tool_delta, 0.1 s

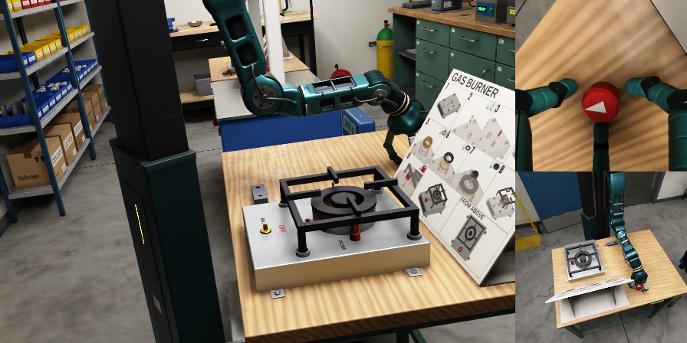R 348 503 1222, 19 98 9, -88 21 -42, 61, tips 0 -38 152, 34 19 152, -33 19 153. Base. Camera 523, -4 37 93, 99 11 0

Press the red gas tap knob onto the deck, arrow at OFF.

R500500501500500500491t500505500i496498500m504497500 B500500500
